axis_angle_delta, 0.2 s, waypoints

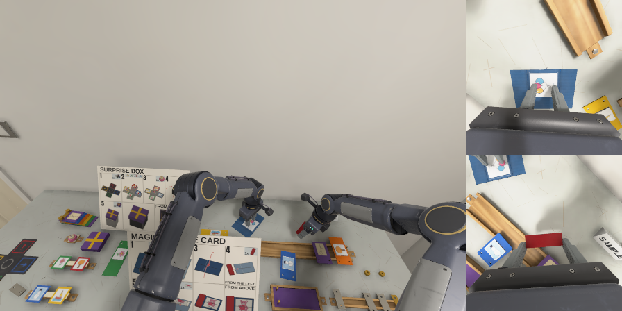R 566 -202 75, 14 20 -97, 82 -57 0, 74. L 595 35 25, 0 -1 -100, -83 56 0, 30. Base. Camera 60 15 818, 78 15 -61, 19 -98 0

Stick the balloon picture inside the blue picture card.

right position: 1.8 2.3 0.0; rotation: 0.07 0.03 1.00 1.3; gripper: 7.0
left position: -0.4 0.1 0.0; rotation: -0.76 0.58 0.30 5.0; gripper: 0.8
